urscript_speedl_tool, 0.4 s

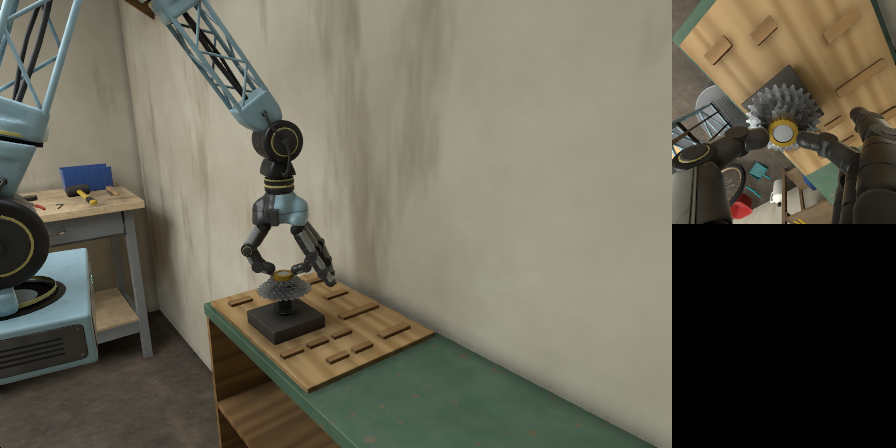R -117 369 919, 0 100 0, 100 0 -8, 32, tips 0 -30 158, 30 95 176, 0 25 160, -30 102 174. Camera 505, 0 28 96, 100 2 0

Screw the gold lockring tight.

speedl(in_tool([-0.003, -0.004, 0.001, 0.00, 0.01, 1.72]), a=5)
rq_move(225)
set_thumb([0.000, 0.000, 0.000])
set_index([0.000, 0.000, 0.000])
set_middle([0.000, 0.000, 0.000])
set_ring([0.000, 0.000, 0.000])
